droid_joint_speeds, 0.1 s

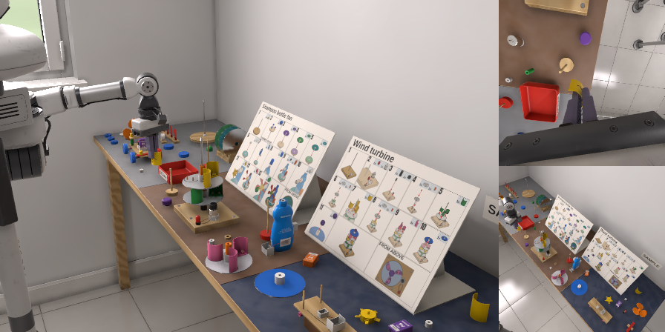R joints -66 93 82 103 85 96 53, 724 126 142, 1 -1 -100, -100 1 -1, 4. Torso joints 595. Base. Camera -275 -1141 698, 71 61 -35, 65 -76 0

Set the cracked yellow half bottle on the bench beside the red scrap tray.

[-0.14, -0.18, 0.22, -0.16, 0.25, -0.19, 0.62, 0.94, 0.001, 0.000, 0.000, 0.00]
